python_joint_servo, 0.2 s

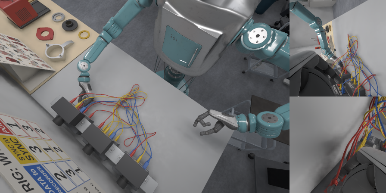R joints 42 31 -31 62 95 -36 -146, 678 -266 33, 91 -2 -42, -7 98 -19, 0, tips 15 36 124, 16 57 125, 7 45 63. L joints 62 97 -66 124 140 -35 -130, 431 298 229, 74 -22 -64, 29 96 0, 15, tips 15 -26 125, 15 -68 125, 6 -44 74. Torso joints 265. Base. Camera 658 155 809, -31 -20 -93, -63 78 4
right.servo_j([0.741, 0.545, -0.548, 1.076, 1.650, -0.628, -2.548])
right.gripper.move(0.000)
right.move_thumb(0.015, 0.036, 0.124)
right.move_index(0.016, 0.057, 0.125)
right.move_middle(0.007, 0.045, 0.063)
left.servo_j([1.086, 1.689, -1.146, 2.166, 2.439, -0.614, -2.261])
left.gripper.move(0.015)
left.move_thumb(0.015, -0.026, 0.125)
left.move_index(0.015, -0.068, 0.125)
left.move_middle(0.006, -0.044, 0.074)
torso.move(0.265)
base.move(0.000, 0.000, 0.000)

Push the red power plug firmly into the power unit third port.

right.servo_j([0.764, 0.532, -0.548, 1.044, 1.651, -0.633, -2.565])
right.move_thumb(0.020, 0.071, 0.106)
right.move_index(0.023, 0.022, 0.105)
left.servo_j([1.086, 1.684, -1.145, 2.162, 2.435, -0.616, -2.257])
left.gripper.move(0.014)
left.move_middle(0.006, -0.044, 0.075)
